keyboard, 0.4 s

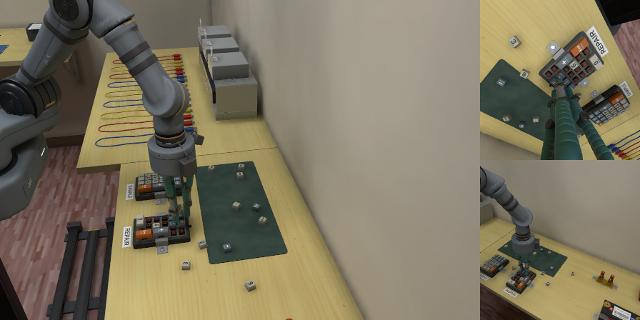R -151 642 767, 0 100 0, -98 0 -18, 20. Base. Camera 687, 0 54 84, 100 1 0

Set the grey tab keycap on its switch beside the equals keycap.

> f1 z10
